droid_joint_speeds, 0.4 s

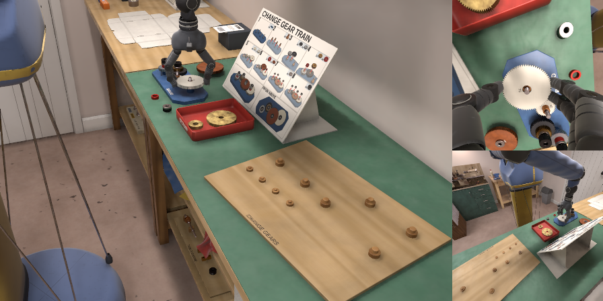R joints 92 5 -111 106 -68 -4 23, 592 146 919, -1 1 -100, -97 24 1, 85, tips 0 -57 176, 15 50 178, -15 51 178. Torso joints 825. Base. Camera 317 -1288 1571, 23 81 -54, 96 -27 1

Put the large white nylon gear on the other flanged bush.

[-0.03, -0.01, -0.02, -0.02, 0.01, -0.03, -0.01, 0.54, 0.000, 0.000, 0.000, 0.000, 0.000, 0.000, 0.000, 0.000, 0.000, 0.000, 0.000, 0.000, 0.000]
